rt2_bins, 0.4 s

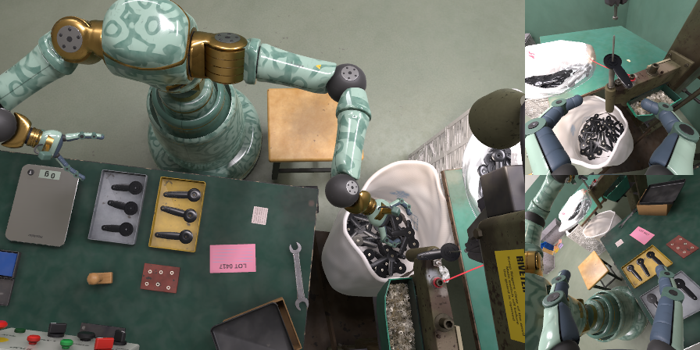R 342 -75 362, 11 83 -55, 82 -39 -42, 83, tips 0 -50 96, 0 49 97. L 402 591 310, 28 87 -41, 95 -31 -1, 54, tips 0 33 88, 0 -33 89. Camera 522 299 1200, -22 -2 -98, -12 99 1

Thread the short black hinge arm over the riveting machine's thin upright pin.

1 128 128 128 128 128 128 0 128 128 128 128 128 128 128 128 128 128 128 128 87 128 128 128 128 128 128
